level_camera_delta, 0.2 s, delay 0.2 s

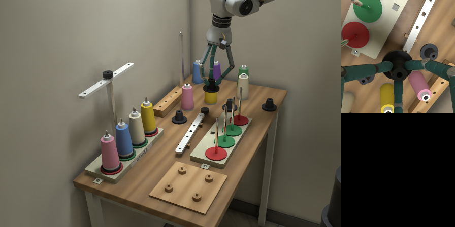R 123 548 1173, -12 99 6, -88 -13 46, 22, tips 0 -16 199, 16 9 199, -15 9 199. Base. Camera 714, -2 50 87, 100 4 0

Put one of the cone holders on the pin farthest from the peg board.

R577467496500500499485t500509498i488494496m512493496 B500500500
